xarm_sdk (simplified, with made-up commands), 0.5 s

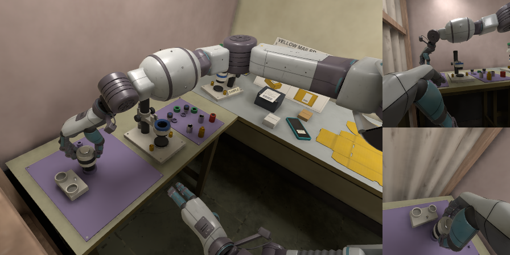R 829 48 88, 0 0 -100, 91 42 0, 44, tips 21 26 153, 34 90 154, 9 91 154. L 459 18 30, 32 -60 -73, -89 9 -46, 119, tips 21 14 152, 30 -130 154, 6 -130 154. Base. Camera 402 366 636, 22 -72 -65, -91 -39 13
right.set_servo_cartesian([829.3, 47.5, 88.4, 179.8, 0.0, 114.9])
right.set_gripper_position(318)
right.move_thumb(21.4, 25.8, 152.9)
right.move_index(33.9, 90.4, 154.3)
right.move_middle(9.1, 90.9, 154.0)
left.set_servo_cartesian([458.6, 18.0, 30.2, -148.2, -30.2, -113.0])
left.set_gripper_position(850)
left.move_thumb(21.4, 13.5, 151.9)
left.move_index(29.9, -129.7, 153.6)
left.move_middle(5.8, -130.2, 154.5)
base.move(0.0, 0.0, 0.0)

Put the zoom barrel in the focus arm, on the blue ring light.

right.set_servo_cartesian([802.6, 6.7, 160.4, 179.7, 0.0, 115.0])
right.set_gripper_position(211)
right.move_thumb(23.2, 47.9, 147.9)
right.move_index(32.7, 79.1, 152.2)
right.move_middle(8.8, 78.5, 150.2)
left.set_servo_cartesian([458.2, 18.0, 30.5, -148.2, -30.1, -113.0])
left.move_thumb(21.3, 13.5, 151.9)
left.move_index(30.0, -129.6, 153.6)
left.move_middle(5.8, -130.1, 154.5)
base.move(0.1, 0.1, 0.0)
